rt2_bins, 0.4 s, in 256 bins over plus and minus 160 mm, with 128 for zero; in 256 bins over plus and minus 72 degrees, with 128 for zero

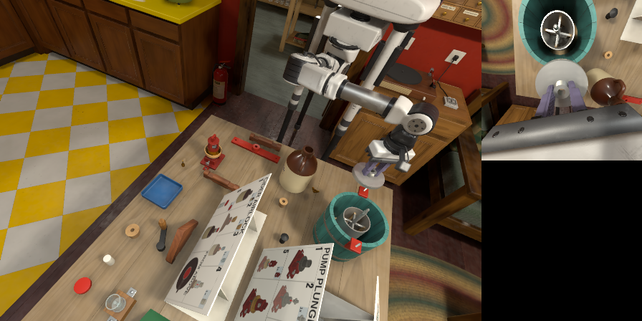R 631 336 1062, -1 0 -100, 60 -80 -1, 26. Base. Camera 1281 228 1613, -55 -32 -77, -61 78 11

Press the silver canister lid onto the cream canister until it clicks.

0 183 158 120 128 128 128 252 128 128 128
